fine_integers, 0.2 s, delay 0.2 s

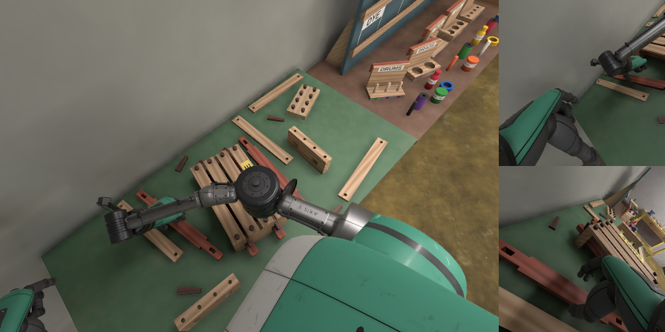R 554 31 55, 0 0 -100, 18 -98 -1, 50, tips 15 14 125, 24 79 126, 6 79 126, -10 41 66, -21 40 59. L 436 292 283, 3 -2 -100, -95 30 -3, 72, tips 15 12 123, 15 -105 124, 6 -43 75, -10 -40 67, -21 -39 60. Base. Camera 148 26 828, 41 -32 -85, -68 -73 -6
55450,3090,5512,-31239,-2810,40,4955,1481,1440,12462,2359,7888,12560,613,7902,12561,-1004,4056,6585,-2111,3954,5928,43618,29174,28312,-18497,25275,-556,7162,1508,1229,12299,1505,-10545,12365,602,-4321,7462,-971,-3997,6653,-2083,-3886,5993,0,0,0

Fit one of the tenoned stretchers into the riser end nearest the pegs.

55500,3134,5160,-31233,-2840,43,4979,1492,1417,12462,2357,7868,12560,610,7970,12557,-1006,4055,6585,-2168,3963,5884,43628,29217,28282,-18501,25276,-554,7195,1509,1201,12308,1541,-10568,12419,605,-4319,7451,-975,-4006,6636,-2145,-3918,5928,-1,-16,-3
